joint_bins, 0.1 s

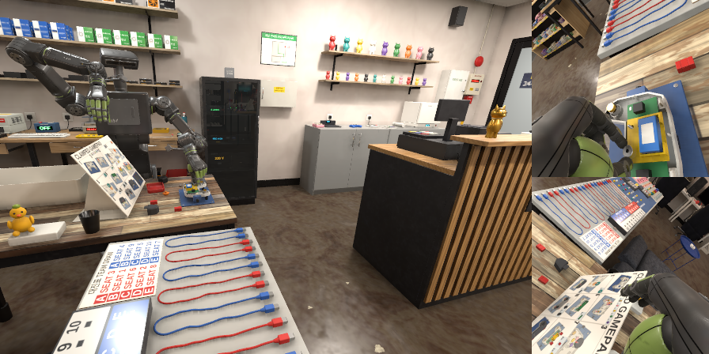R joints 142 24 -114 116 95 -69 87, 424 -44 1106, 0 0 -100, 100 0 0, 96, tips 15 -12 123, 21 106 124, 4 106 125, -13 107 122, -28 104 102. L joints 32 35 -25 94 19 -81 42, 562 313 806, 0 0 -100, -94 -34 0, 2, tips 13 -35 123, 16 -61 124, 7 -43 67, -10 -40 59, -22 -40 54. Torso joints 380. Base. Camera 1747 138 1244, -86 40 -32, 41 91 4

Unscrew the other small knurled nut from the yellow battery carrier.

128 128 128 128 128 128 128 255 128 128 128 128 128 128 128 128 128 128 128 128 128 128 128 129 137 127 121 159 146 87 3 128 128 128 128 128 128 128 128 128 128 128 128 128 128 128 128 128 128 128
